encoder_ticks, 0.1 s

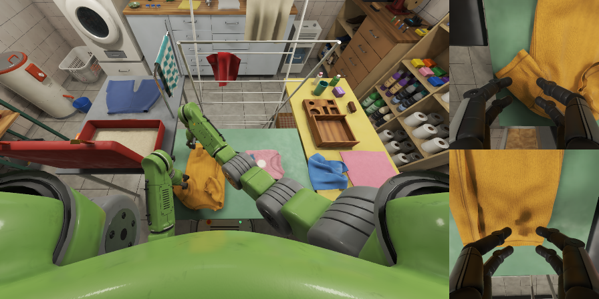R joints -39 30 19 48 139 120 88, 506 142 877, 0 0 -100, 0 100 0, 39, tips 18 -28 147, 18 27 147, -18 28 147, -18 -27 147. L joints 8 -38 30 119 121 147 -157, 287 226 879, 0 0 -100, -1 -100 0, 39, tips 19 27 147, 18 -28 147, -18 -28 147, -18 28 147. Torso joints 768. Base. Head 0 62. Camera 97 2 1595, 47 0 -88, 0 -100 0
1610,2394,2263,2594,3631,3413,3047,39,18,-28,147,18,27,147,-18,28,147,-18,-27,147,2134,1621,2392,3406,3422,3719,259,39,19,27,147,18,-28,147,-18,-28,147,-18,28,147,768,0,0,2048,2049,2754

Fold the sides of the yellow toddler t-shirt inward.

1601,2419,2236,2576,3650,3382,3074,39,19,-28,147,18,27,147,-18,27,147,-18,-27,147,2159,1625,2391,3385,3453,3679,265,39,19,27,147,18,-27,147,-18,-27,147,-18,27,147,772,0,0,2048,2048,2754
